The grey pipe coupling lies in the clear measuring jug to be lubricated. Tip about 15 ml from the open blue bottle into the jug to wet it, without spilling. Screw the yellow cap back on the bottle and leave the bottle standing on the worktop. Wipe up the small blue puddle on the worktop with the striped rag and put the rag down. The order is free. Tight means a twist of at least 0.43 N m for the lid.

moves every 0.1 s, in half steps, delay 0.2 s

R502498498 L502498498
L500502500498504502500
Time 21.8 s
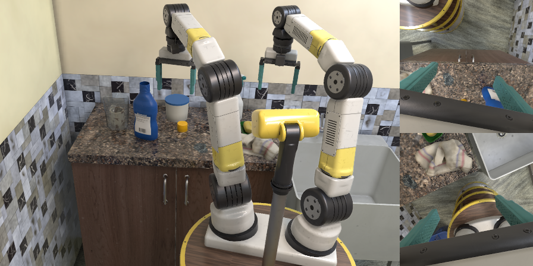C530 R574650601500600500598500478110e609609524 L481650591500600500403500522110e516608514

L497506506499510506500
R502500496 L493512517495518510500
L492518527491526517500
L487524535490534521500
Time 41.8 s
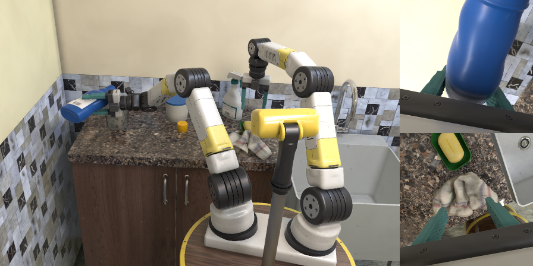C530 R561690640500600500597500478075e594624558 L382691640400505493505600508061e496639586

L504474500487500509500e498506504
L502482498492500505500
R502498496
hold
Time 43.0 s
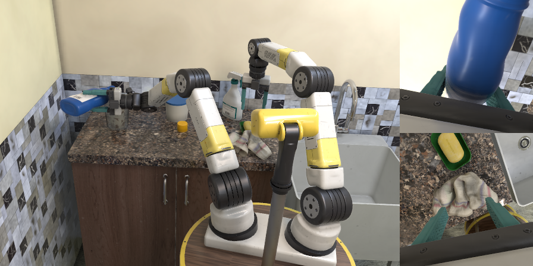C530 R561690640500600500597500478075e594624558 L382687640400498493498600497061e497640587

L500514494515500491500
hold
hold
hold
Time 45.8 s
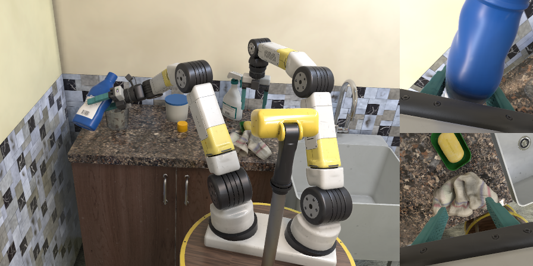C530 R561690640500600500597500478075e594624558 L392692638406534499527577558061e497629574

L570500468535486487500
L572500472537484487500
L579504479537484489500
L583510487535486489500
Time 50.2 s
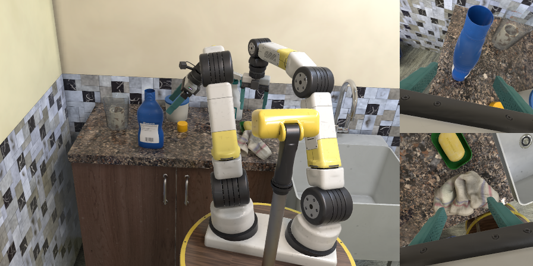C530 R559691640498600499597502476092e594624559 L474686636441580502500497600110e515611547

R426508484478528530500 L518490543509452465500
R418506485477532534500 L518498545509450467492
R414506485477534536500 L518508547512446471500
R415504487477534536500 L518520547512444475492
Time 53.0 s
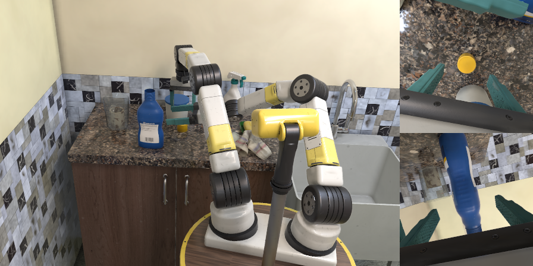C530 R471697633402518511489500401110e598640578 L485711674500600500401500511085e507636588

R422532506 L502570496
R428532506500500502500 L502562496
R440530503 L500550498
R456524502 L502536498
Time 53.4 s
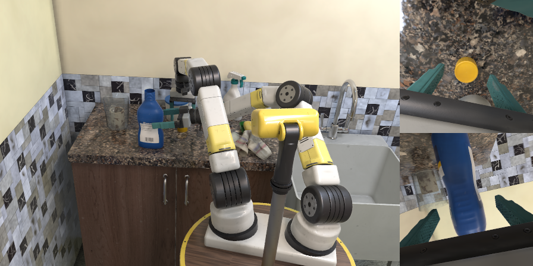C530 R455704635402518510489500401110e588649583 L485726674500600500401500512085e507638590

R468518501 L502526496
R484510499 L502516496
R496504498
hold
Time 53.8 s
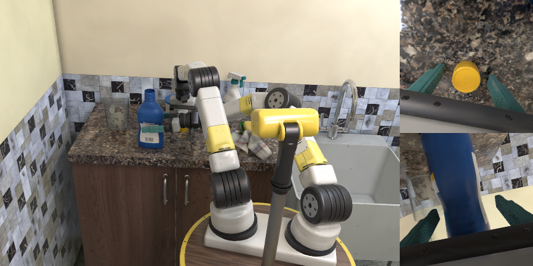C530 R446709636402517510489500401110e579657585 L485734674500600500401500511085e506640591

R502498496500500500460 L502498498500500502460
R502498496500500500460 L502498498500500502460
R502498498500500500460 L502498496500500500460
R502498498500500500460 L500498496500500500460
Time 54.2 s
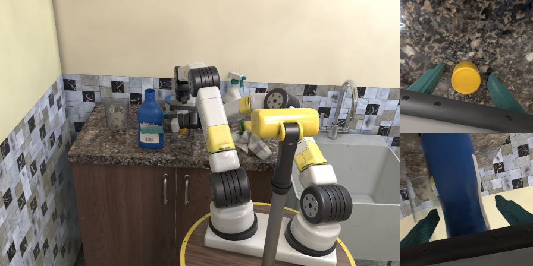C530 R446709636402517511489500401110e578658586 L485735674500600500401500512084e507640591

R502498496500500500460 L502498498500500500460
R502498496500500500460 L502498498500500500490
R502496496500500500460 L502498498502500500490
R502496496502500500490 L502498498502500500490
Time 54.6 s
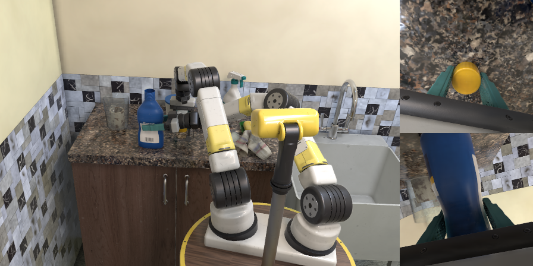C530 R446710636402517511489500401063e578658586 L485735674500600500401500511049e507640592

R502496496502500500490 L502498498500500500500
R502496498500500500490
hold
hold
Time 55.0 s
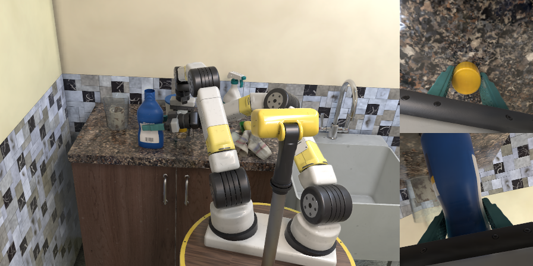C530 R446709636402517511489500401062e578658585 L485735674500600500401500511048e506640591

hold
hold
hold
hold
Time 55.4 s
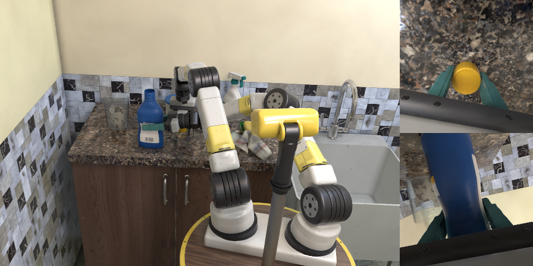C530 R446710636402517511489500401062e578658585 L485735674500600500401500512048e506640591

hold
hold
hold
L502482496500492500500
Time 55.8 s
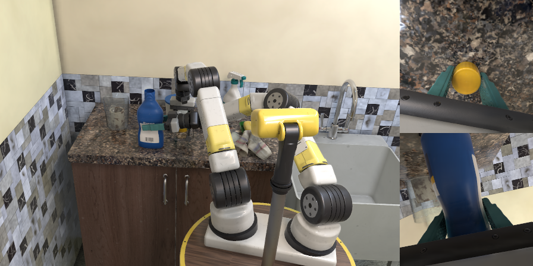C530 R446710636402517511489500401062e578658585 L485735674500600500401500512048e506640591

L502462496500480500500
L502436496502466500500
L501416492500452500500
L501402484500440500500
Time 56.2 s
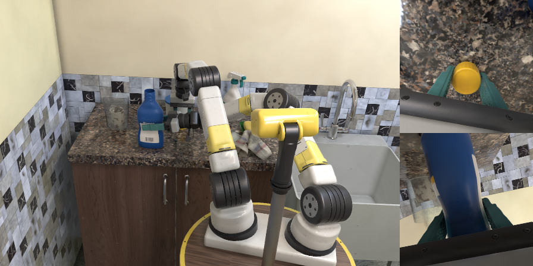C530 R446709636402517511489500401062e578657585 L485731674500600500400500504048e507639591

L500400476500434500500
L499402468500432500500
L497410464498430500500
L497414462498430500500
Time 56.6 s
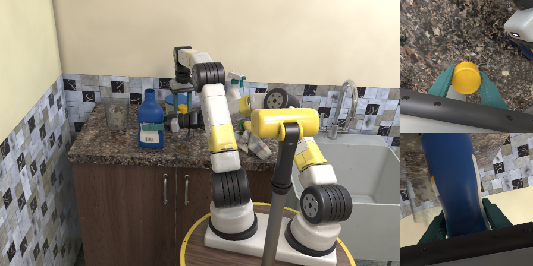C530 R446709636402517510489500401062e578658585 L485709670500600501410500457048e510633586

L497414462500430500500
L497412460500430500500
L497412462500430500500
L497414462500428500500
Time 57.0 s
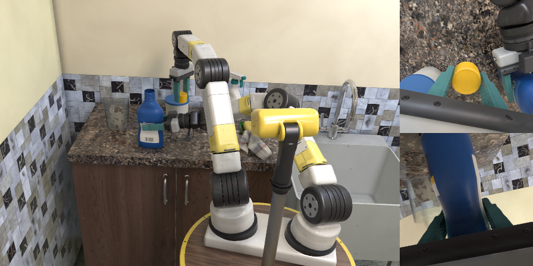C530 R446709636402517510489500401062e578658585 L484690662500600500444500417048e513627579

L497414462500428500500
L495418462500430500500
L491426463500430500500
L483438461500430500500
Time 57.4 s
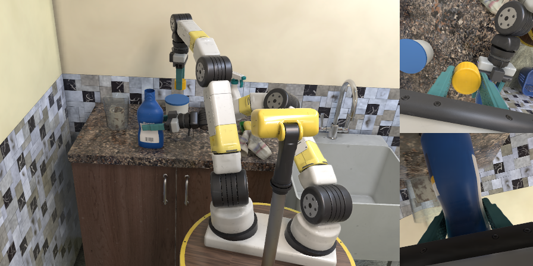C530 R446709636402517511489500401062e578658585 L482671655500600501495501400048e514624574

L475452460500430500500
L465468461500430500500
L457480463500430500500
L449490464500430500500
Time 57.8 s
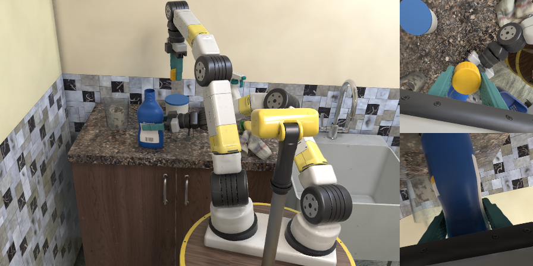C530 R446709636402517511489500401062e578658585 L478659647500600501547501412048e514622572

L445498462500430500500
L445500460500430500500
L445498462500430500500
L447498464500434500500
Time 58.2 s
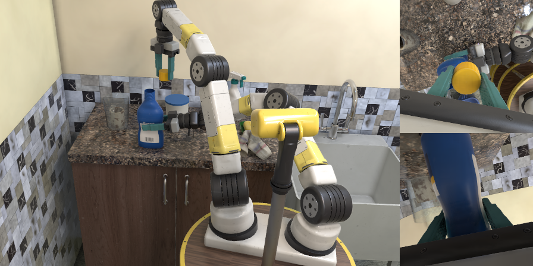C530 R446709636402517511489500401062e578658585 L466658640500600500585500448048e511622570

L453500468500440500500
L466500475500454502500
L478498482500472502500
L491498491500486500500
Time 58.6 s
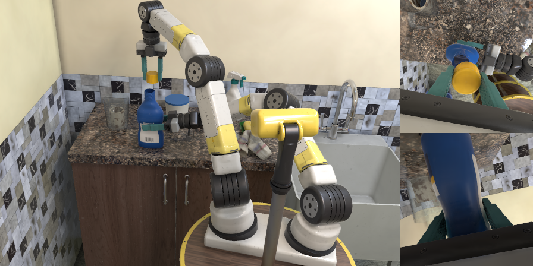C530 R446709636402517511489500401062e578658585 L455658633500600500600500493048e507622569

hold
hold
L504498496
L502500496
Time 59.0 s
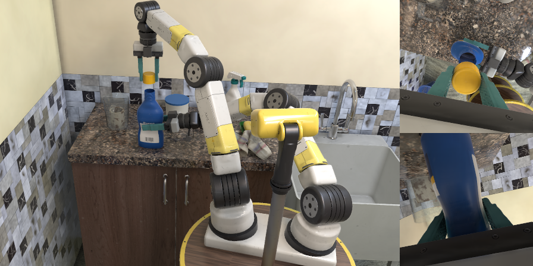C530 R446709636402517511489500401062e578658585 L452658632500600500600500502048e506623569

L502508502
L503518510
L503530514
L501538514
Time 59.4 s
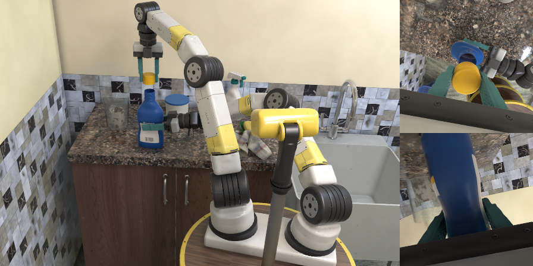C530 R446709636402517511489500401062e578658585 L452659632500600500600500502048e506623569

L500534506
L502524500
L502512496
hold
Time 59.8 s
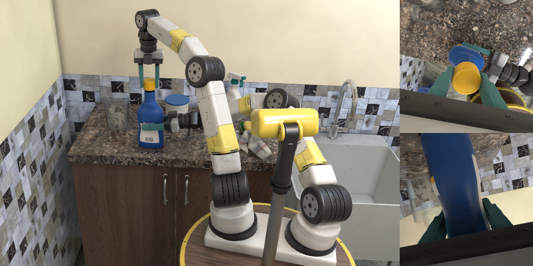C530 R446710636402517511489500401062e578658585 L452667635500600500600500502048e507623570

hold
hold
hold
hold
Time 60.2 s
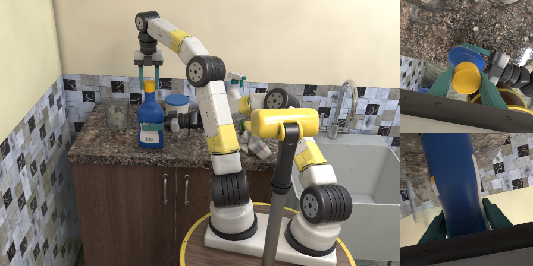C530 R446709636402517511489500401062e578658585 L452668635500600500600500502048e508622570

hold
hold
hold
L502500498
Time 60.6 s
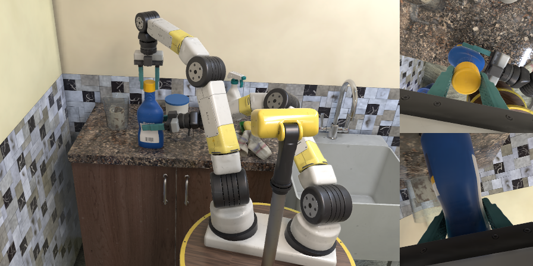C530 R446709636402517511489500401062e578658585 L452668635500600500600500502048e508622570

L502502498
L502506498
L504508498
L504508496
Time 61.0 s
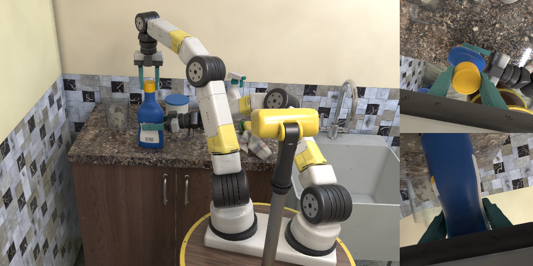C530 R446709636402517511489500401062e578658585 L452669635500600500600500502048e508622570

L502508496
L502508496
L502508496
L502508496
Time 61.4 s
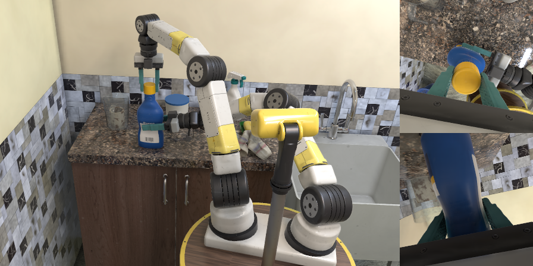C530 R446709636402517511489500401062e578658585 L452671635500600500600500502048e508622569

L502510498
L502510498
L504508496
L504508496
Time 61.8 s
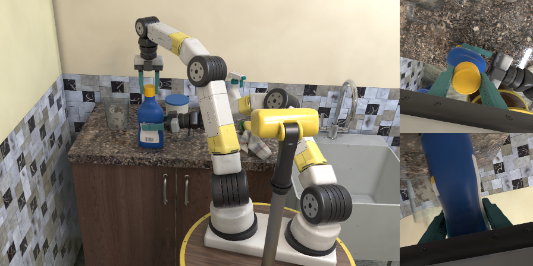C530 R446709636402517511489500401062e578658585 L452673635500600500600500502048e508622569

L502508498
L502510498
L502510496
L502508496
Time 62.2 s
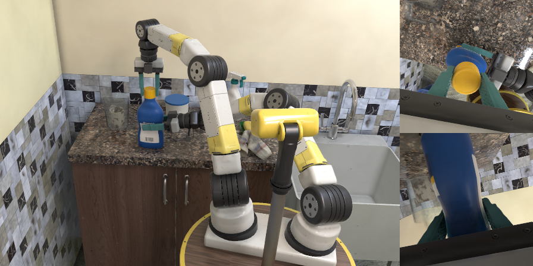C530 R446709636402517511489500401062e578658585 L452675635500600500600500502048e509621569

L502508496
R502498498 L502498498500500500500
hold
hold
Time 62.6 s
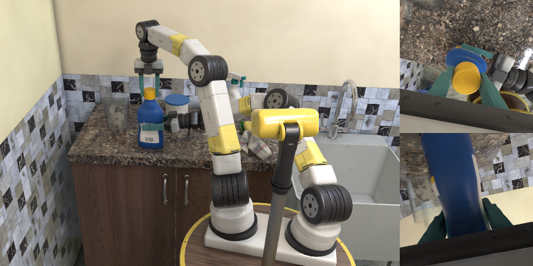C530 R446710636402517511489500401062e578658586 L452676635500600501600500502048e509621568

hold
R502498496
hold
hold
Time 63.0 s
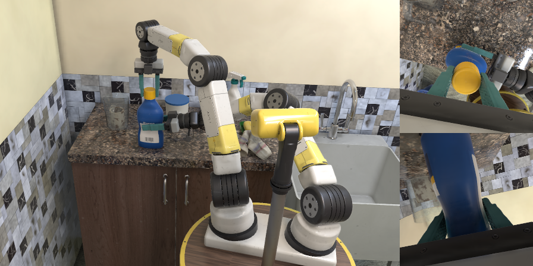C530 R446710636402517511489500401062e578658586 L452676635500600501600500502048e509621568

hold
hold
hold
L502500496498508500500
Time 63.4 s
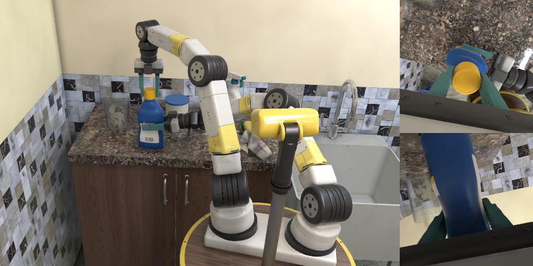C530 R446710636402517511489500401062e578658586 L452676635500600501600500502048e509621568

L502504496498528500500
L502508496500550500500
L502510496500572500500
L502510496498586500500
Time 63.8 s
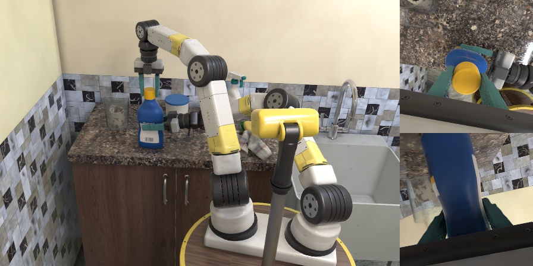C530 R446710636402517511489500401062e578658586 L452676635500600500599500488048e509621568

L502510498498592500500
L502508496498594500500
L502508496500594500500
L502508496500594500500
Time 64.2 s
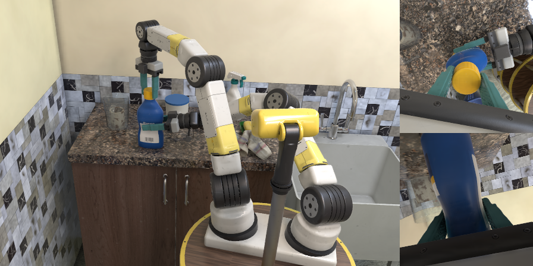C530 R446710636402517511489500401062e578658586 L452676636500600500578500438048e507621567

L502508496498594500500
L502508496498594500500
L502508496500594500500
L502508496500592500500
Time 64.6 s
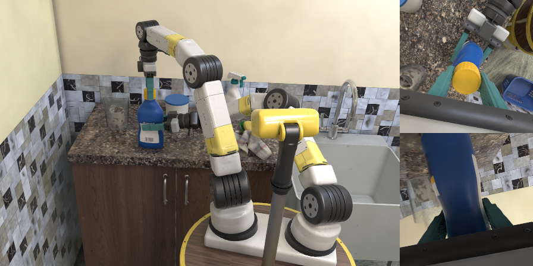C530 R446710636402517511489500401062e578658586 L452676636500600500511500401048e505621565

L502508496500592502500
L502506496500594502500
L502506496500594500500
L502508498498594500500
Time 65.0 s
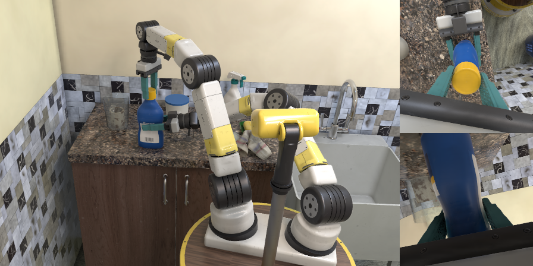C530 R446710636402517511489500401062e578658586 L452677635500600500445500417048e503620564

L502508498500594502500
L502508496500594500500
L502506496500594500500
L502508496500594500500
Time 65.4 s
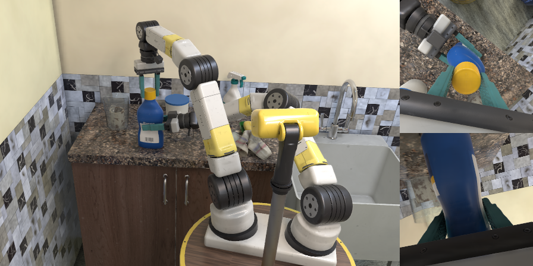C530 R446710636402517511489500401062e578658586 L452677635500600500404500472048e501620563

L502508496500594500500
L502508496500594500500
L502508498500592500500
L502508496500592500500
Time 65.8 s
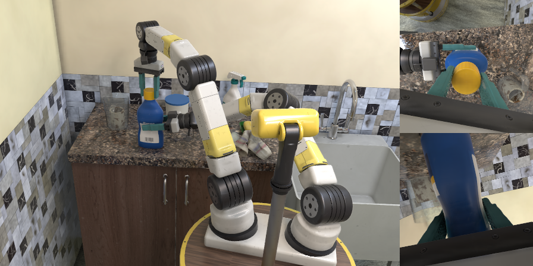C530 R446710636402517511489500401062e578658586 L452677635500600500409500541048e500620561

L502508496500594500500
L502508496500592500500
L502508496500582500500
L502508496500568500500
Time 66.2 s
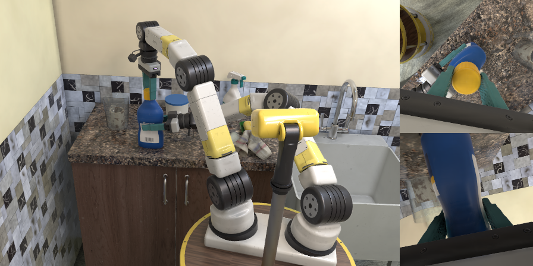C530 R446710636402517511489500401062e578658586 L452677635500600500456500590048e498621560

L502508498500552500500
L502508498500538500500
L502508496500526500500
L502510496500520500500
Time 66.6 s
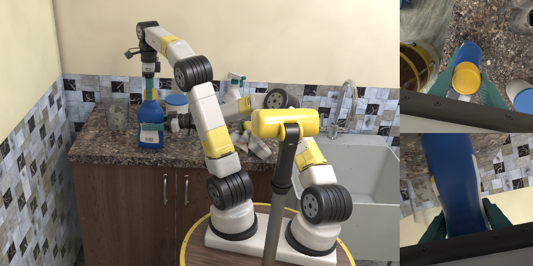C530 R446710636402517511489500401062e578658586 L452677635500600500499500600048e497621560

L504510496500518500500
hold
hold
hold
